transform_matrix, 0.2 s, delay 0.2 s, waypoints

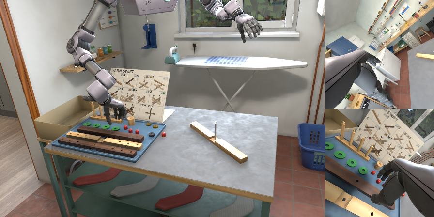R 167 -390 118, 0 0 -100, -50 87 0, 49, tips 15 15 124, 23 79 125, 5 79 125, -14 79 122, -35 80 109. L 419 318 436, 42 2 -91, -80 47 -36, 96, tips 15 12 123, 26 -105 124, 5 -106 125, -16 -106 122, -40 -102 103. Base. Camera 1291 -856 691, -75 52 -41, 59 80 -7
right matrix: -0.865 -0.501 -0.003 0.167 -0.501 0.865 0.002 -0.390 0.002 0.003 -1.000 0.118; gripper: 0.049; thumb: 0.015 0.015 0.124; index: 0.023 0.079 0.125; middle: 0.005 0.079 0.125; ring: -0.014 0.079 0.122; little: -0.035 0.080 0.109
left matrix: -0.421 -0.803 0.422 0.419 -0.881 0.473 0.022 0.318 -0.218 -0.363 -0.906 0.436; gripper: 0.096; thumb: 0.015 0.012 0.123; index: 0.026 -0.105 0.124; middle: 0.005 -0.106 0.125; ring: -0.016 -0.106 0.122; little: -0.040 -0.102 0.103
base: 0.000 0.000 0.000

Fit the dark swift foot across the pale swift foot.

right matrix: -0.871 -0.491 -0.001 0.151 -0.491 0.871 -0.001 -0.383 0.002 0.000 -1.000 0.057; thumb: 0.015 0.014 0.124; index: 0.024 0.078 0.125
left matrix: -0.421 -0.803 0.423 0.418 -0.881 0.473 0.022 0.318 -0.217 -0.363 -0.906 0.436
